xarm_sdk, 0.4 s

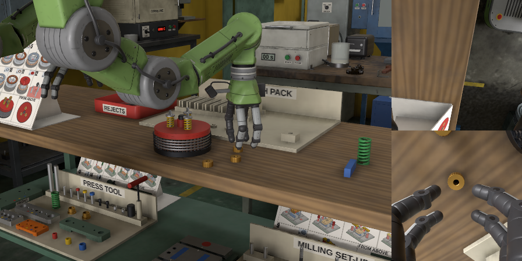R 552 -262 952, 0 0 -100, 67 74 0, 36, tips 19 -26 147, 18 26 146, -18 27 147, -18 -27 147. L 468 219 1037, 0 0 -100, -100 -9 0, 126, tips 18 91 135, 18 -91 136, -18 -90 136, -18 91 136. Base. Camera -449 -799 1302, 80 54 -28, 55 -83 -2
right.set_servo_cartesian([552.0, -261.8, 952.4, 179.9, 0.0, 137.6])
right.set_gripper_position(244)
right.move_thumb(18.7, -26.1, 146.9)
right.move_index(18.4, 26.2, 146.3)
right.move_middle(-18.4, 26.5, 146.5)
right.move_ring(-18.4, -26.6, 146.7)
left.set_servo_cartesian([468.2, 218.8, 1036.8, 179.9, -0.3, -84.8])
left.set_gripper_position(850)
left.move_thumb(18.4, 90.7, 135.4)
left.move_index(18.4, -91.1, 135.6)
left.move_middle(-18.4, -90.2, 135.8)
left.move_ring(-18.4, 90.7, 135.6)
base.move(0.0, 0.0, 0.0)

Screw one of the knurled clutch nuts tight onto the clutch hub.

right.set_servo_cartesian([552.0, -262.7, 916.3, 179.9, 0.0, 137.6])
right.set_gripper_position(249)
right.move_thumb(18.7, -26.3, 147.0)
right.move_index(18.4, 27.0, 146.8)
right.move_middle(-18.4, 26.9, 146.6)
right.move_ring(-18.4, -27.0, 146.8)
left.set_servo_cartesian([468.3, 218.6, 1036.8, 179.9, -0.2, -84.8])
left.set_gripper_position(848)
left.move_thumb(18.4, 90.6, 135.4)
left.move_index(18.4, -90.6, 135.1)
left.move_middle(-18.4, -90.5, 135.7)
left.move_ring(-18.4, 90.3, 135.3)
